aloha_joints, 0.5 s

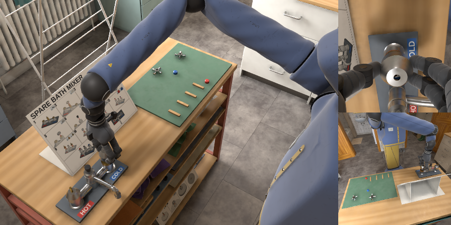R joints 110 5 -114 90 -67 20 8, 763 135 118, 0 0 -100, -98 22 0, 40, tips 0 -31 176, 15 31 178, -15 32 178. Torso joints 689. Base. Camera 175 694 1192, 33 -58 -74, -88 -48 -1
[1.926, 0.080, -1.995, 1.579, -1.174, 0.349, 0.143, 0.26, 0.000, -0.031, 0.176, 0.015, 0.031, 0.178, -0.015, 0.032, 0.178, 0.689, 0.000, 0.000, 0.000]

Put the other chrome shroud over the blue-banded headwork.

[1.916, 0.079, -1.997, 1.555, -1.173, 0.374, 0.114, 0.17, 0.000, -0.003, 0.166, 0.015, 0.008, 0.171, -0.015, 0.008, 0.171, 0.689, 0.000, 0.000, 0.000]
